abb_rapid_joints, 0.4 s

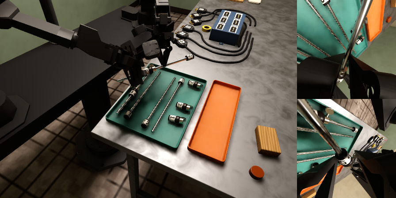R joints 38 21 94 52 43 -38, 409 -55 132, 4 72 -69, -70 51 50, 35. L joints 50 27 79 0 37 -82, 449 12 138, 39 -47 -79, 62 -50 60, 9. Camera 754 -538 587, -39 58 -72, 82 57 2
T_ROB_R: MoveAbsJ [38.2,20.6,94.5,52.4,43.4,-38.0], vmax, fine, tool0;
T_ROB_R: g_MoveTo 35.2;
T_ROB_L: MoveAbsJ [49.6,26.8,79.0,0.4,36.7,-82.0], vmax, fine, tool0;
T_ROB_L: g_MoveTo 9.5;

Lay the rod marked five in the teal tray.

T_ROB_R: MoveAbsJ [35.4,17.8,95.5,50.2,46.7,-35.9], vmax, fine, tool0;
T_ROB_R: g_MoveTo 35.1;
T_ROB_L: MoveAbsJ [50.0,27.9,76.3,-1.7,40.3,-76.0], vmax, fine, tool0;
T_ROB_L: g_MoveTo 0.0;
